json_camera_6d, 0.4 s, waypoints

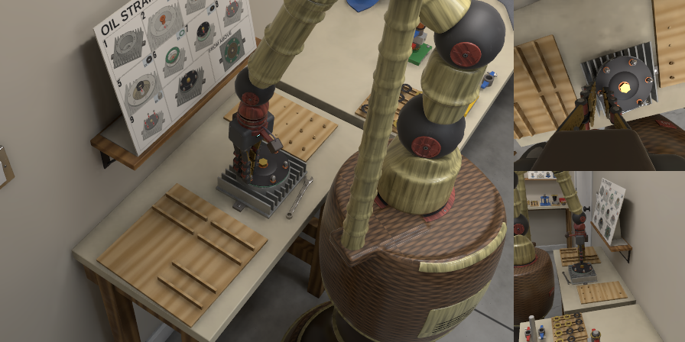R -22 -2 1619, -6 62 79, 75 -49 44, 14. Camera 1329, 3 -64 -77
{"arm": {"position": [-0.022, -0.002, 1.619], "rotation": [-0.658, -0.618, 0.431, 0.751, -0.489, 0.445], "gripper": 0.014}}

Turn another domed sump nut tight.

{"arm": {"position": [-0.024, -0.005, 1.622], "rotation": [-0.654, -0.595, 0.468, 0.756, -0.489, 0.435], "gripper": 0.013}}
